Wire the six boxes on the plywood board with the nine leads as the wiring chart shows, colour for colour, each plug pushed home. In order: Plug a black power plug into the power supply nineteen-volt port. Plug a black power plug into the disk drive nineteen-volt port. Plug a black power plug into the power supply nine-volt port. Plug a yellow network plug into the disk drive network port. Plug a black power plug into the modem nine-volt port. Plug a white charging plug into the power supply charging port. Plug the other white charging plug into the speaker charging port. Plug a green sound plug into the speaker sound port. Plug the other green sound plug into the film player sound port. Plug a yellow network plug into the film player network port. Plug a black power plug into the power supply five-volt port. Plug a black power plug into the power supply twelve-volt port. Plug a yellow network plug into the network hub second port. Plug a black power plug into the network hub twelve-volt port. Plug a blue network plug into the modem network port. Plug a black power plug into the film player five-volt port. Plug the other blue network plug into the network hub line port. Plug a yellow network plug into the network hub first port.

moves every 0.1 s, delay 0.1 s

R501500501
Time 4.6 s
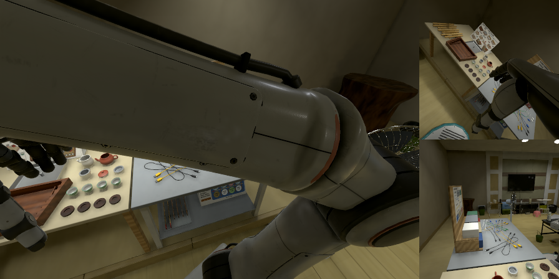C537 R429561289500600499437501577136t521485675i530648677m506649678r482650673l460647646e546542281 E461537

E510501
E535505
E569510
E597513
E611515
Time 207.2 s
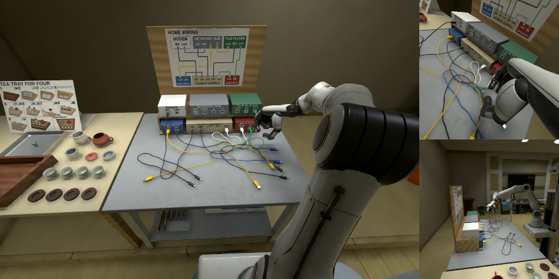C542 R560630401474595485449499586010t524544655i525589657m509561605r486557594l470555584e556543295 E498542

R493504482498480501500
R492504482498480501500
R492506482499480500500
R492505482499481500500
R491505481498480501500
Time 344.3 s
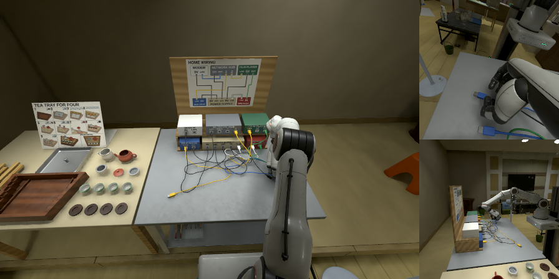C542 R603694388530595491474499404010t524544655i525590657m509562605r486557594l469555584e563588338 E498542

R502512498501499500500
R501509499
hold
hold
hold
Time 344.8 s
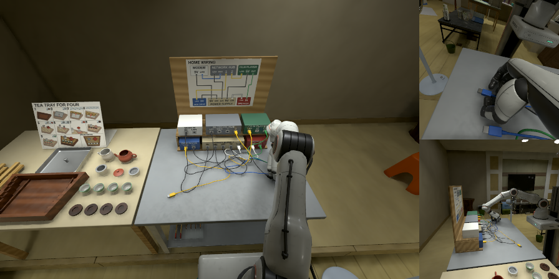C542 R604699387530595492474500403010t524544655i525590657m509562605r486557594l469555584e564590339 E498542

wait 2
R500500499
hold
R499500499
R499500499
hold
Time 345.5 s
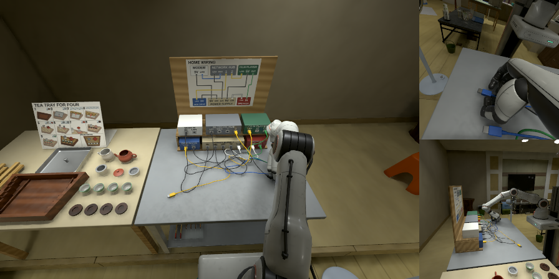C542 R604699387530595492474500403010t524544655i525590657m509562605r486557594l469555584e563590339 E498542

R500500499
hold
Rt500503500i500497500
Rt500505500i500495500
Ri500495500
R500500499t500503500i500495500
Rt500502500i501495500
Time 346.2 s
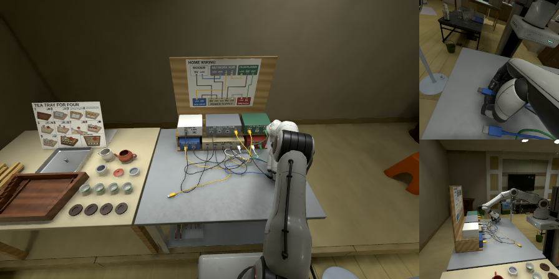C542 R604699387530595492475500403004t524548655i525585657m509562605r486557594l469555584e564590339 E498542

Rt500498500i500499500
Rt500500499i500499499m499500499r500500499
R500499499t500503498i500497498m500500496r500500496l501501497
R500494499t501506497i501494497m500500495l501501496
R500486499t501505498i501496498m500500495r500500496
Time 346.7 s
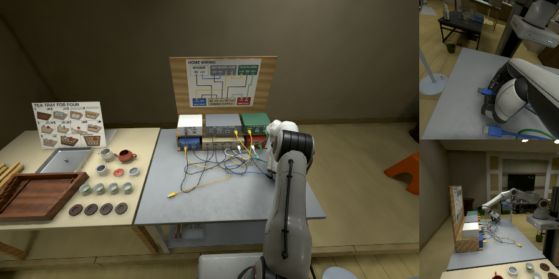C542 R604698387530595492475500403002t524549654i526582656m509562601r486558591l470556582e563589339 E498542

R499478499500497500500t500503500m500500496r500500496l501501496
R496473499500494500500t500502500i500498499m500500496r500500496
R489468500500491500500i500497499m500500496r500501496l500501497
R481465501500487499500t500504499m500500496r500501496l500501497
R468469503500484499500t501505498i501496498m500500496r500501496l500501497
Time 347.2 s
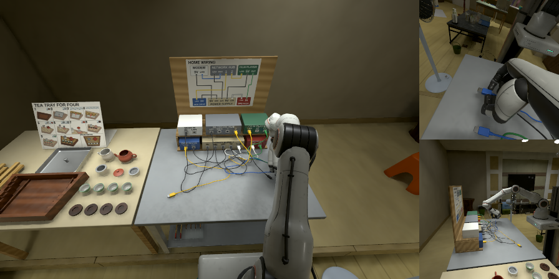C542 R602686388530595496485501401002t524549654i526582656m509562595r486558586l470558577e560580335 E498542

R456476504500483500500i501495498m500500496r500501496l500501497
R449485505500482500500t501506498i501494498m500501496l500501497
R447491505500482499500i501493497r499501497
R446494506500482500500m500501498r499502498
R447494506500482501500t500507498i501493497
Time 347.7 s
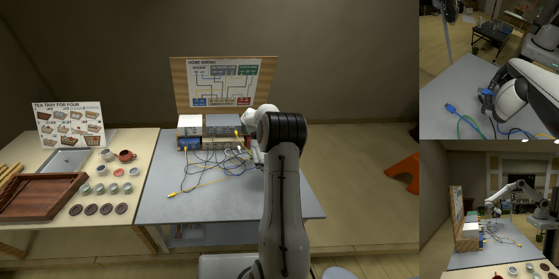C542 R574676391530595509523502403002t525549654i526582656m509563589r486560580l469559572e541565327 E498542

R448494505500482501500r500502499
R446494505501482501500
R448494505501482501500
R447494506501481501500
R449493506500482501500
